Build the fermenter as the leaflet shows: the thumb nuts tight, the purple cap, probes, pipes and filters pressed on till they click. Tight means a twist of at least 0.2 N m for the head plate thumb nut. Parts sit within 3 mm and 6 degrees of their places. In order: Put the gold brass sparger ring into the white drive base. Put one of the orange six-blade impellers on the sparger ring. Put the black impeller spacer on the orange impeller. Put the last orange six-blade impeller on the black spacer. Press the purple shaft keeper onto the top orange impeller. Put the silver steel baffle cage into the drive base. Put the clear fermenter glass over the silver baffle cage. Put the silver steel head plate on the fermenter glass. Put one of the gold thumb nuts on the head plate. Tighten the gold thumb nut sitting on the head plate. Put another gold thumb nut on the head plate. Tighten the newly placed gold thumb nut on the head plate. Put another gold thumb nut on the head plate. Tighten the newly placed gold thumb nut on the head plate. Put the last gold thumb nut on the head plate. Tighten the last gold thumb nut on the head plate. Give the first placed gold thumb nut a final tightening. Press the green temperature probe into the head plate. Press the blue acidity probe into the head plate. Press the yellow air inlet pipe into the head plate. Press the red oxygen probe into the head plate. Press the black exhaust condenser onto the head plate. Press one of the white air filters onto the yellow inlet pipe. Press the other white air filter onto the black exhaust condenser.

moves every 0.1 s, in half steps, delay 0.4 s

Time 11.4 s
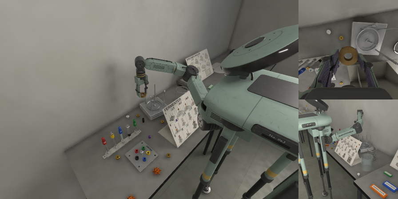C537 R480646475499600500584501554053e565611475

R530496521501502497500
hold
hold
hold
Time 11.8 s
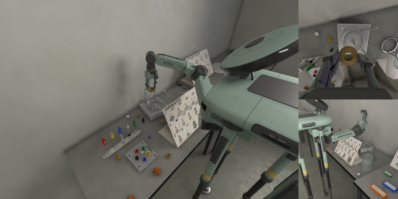C537 R497643487499600499586501551053e581612476

hold
Re508474490
Re515450479
Re514440474
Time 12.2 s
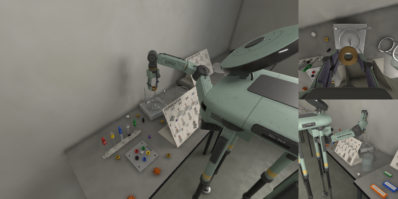C537 R500643489500600500586500551053e584612476

Re513442472
Re509442470
Re505456475
hold
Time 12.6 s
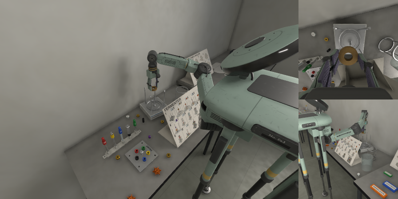C537 R500643489500600500586500551053e585607474

hold
hold
R502530511e504534517
R504560521e507570533
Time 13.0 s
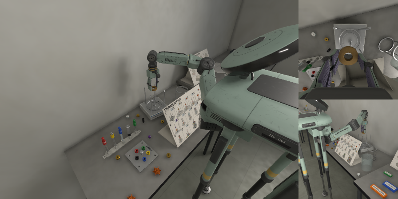C537 R500643489500600500586500550053e586595468

R503578519e510580537
R501574509
R499556503
R500538500
